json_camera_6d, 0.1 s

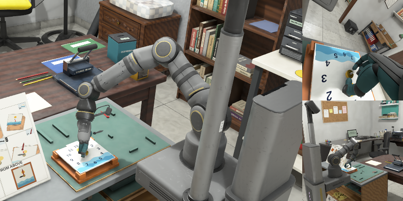R -232 184 1512, -11 86 49, -6 49 -87, 15, tips 14 20 91, 14 59 92, 5 37 62. Base. Camera 974, 10 -86 -49
{"arm": {"position": [-0.232, 0.184, 1.512], "rotation": [0.992, 0.126, 0.006, -0.057, 0.490, -0.870], "gripper": 0.015, "thumb": [0.014, 0.020, 0.091], "index": [0.014, 0.059, 0.092], "middle": [0.005, 0.037, 0.062]}, "base": [0.000, 0.000, 0.000]}

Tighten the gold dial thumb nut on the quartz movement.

{"arm": {"position": [-0.230, 0.185, 1.511], "rotation": [0.851, -0.181, 0.493, 0.516, 0.467, -0.718], "gripper": 0.015, "thumb": [0.014, 0.020, 0.091], "index": [0.014, 0.059, 0.092], "middle": [0.005, 0.037, 0.062]}, "base": [0.000, 0.000, 0.000]}
